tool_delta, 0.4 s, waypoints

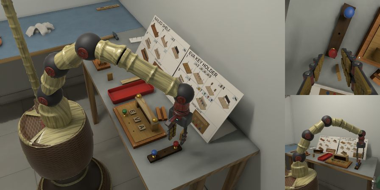R 157 982 777, -1 100 1, -75 -1 66, 44. Base. Camera 1073, 0 68 74, 100 0 0

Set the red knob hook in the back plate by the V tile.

R500501525501500459500 B500500500
